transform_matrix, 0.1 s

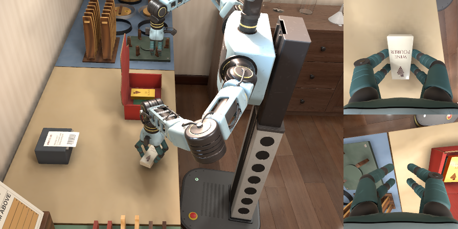R 418 -291 962, 0 -9 -100, -5 99 -9, 26, tips 19 -21 131, 19 21 131, -19 21 131, -19 -21 131. L 339 274 855, 0 0 -100, -95 31 0, 39, tips 19 27 131, 19 -29 131, -19 -28 131, -19 28 131. Base. Camera 198 1117 1803, 7 -75 -66, -99 -13 5
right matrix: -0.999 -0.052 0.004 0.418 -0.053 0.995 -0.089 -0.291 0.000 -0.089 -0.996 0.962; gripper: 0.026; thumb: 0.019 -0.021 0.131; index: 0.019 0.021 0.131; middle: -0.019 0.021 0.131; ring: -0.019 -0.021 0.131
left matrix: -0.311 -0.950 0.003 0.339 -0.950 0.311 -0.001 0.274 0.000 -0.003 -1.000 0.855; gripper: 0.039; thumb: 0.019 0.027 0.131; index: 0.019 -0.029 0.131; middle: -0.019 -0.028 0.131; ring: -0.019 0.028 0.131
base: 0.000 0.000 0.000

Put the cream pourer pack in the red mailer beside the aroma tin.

right matrix: -0.999 -0.052 0.006 0.418 -0.053 0.995 -0.089 -0.291 -0.002 -0.089 -0.996 0.962; ring: -0.019 -0.022 0.131
left matrix: -0.319 -0.948 0.003 0.339 -0.948 0.319 -0.001 0.271 0.000 -0.003 -1.000 0.909; gripper: 0.024; thumb: 0.019 0.019 0.129; index: 0.019 -0.015 0.128; middle: -0.019 -0.014 0.128; ring: -0.019 0.015 0.128
